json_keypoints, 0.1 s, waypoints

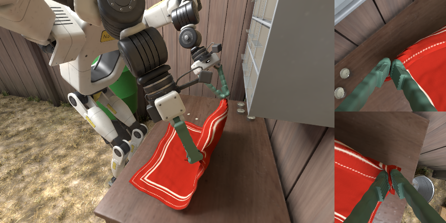R 729 -422 177, 46 0 -89, 55 -79 28, 2. L 729 -83 184, 63 -14 -76, -56 -76 -33, 1. Camera 812 -693 463, -41 75 -51, 89 46 -3
{"right": {"points": [674.3, -422.2, 283.8, 723.2, -413.7, 174.1, 735.0, -430.7, 180.1]}, "left": {"points": [652.8, -66.5, 275.4, 722.6, -91.2, 180.3, 734.6, -75.0, 187.4]}}

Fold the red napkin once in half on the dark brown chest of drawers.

{"right": {"points": [681.5, -422.6, 274.6, 731.5, -414.9, 165.3, 742.4, -430.7, 171.0]}, "left": {"points": [659.6, -66.1, 265.7, 728.3, -93.2, 170.3, 742.5, -74.2, 178.5]}}
